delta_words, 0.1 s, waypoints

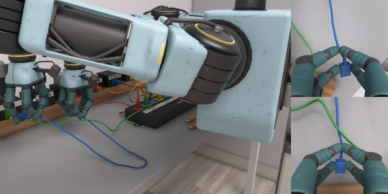R -194 301 749, 0 100 1, -67 0 -74, 0, tips 19 -1 130, 19 8 131, -19 16 131, -19 -13 130. L -284 258 630, 0 100 0, -21 0 -98, 0, tips 19 7 130, 19 -8 130, -19 -4 129, -19 26 134. Base. Camera 369, 0 32 95, 100 0 0

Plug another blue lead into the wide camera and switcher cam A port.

R left 1 up 31 tipaway 1 ccw 19 tipleft 8t500531474i500455458m500453462r500545462 L left 2 up 22 near 3t500494498i500509496m500516491r500485496 B500500500
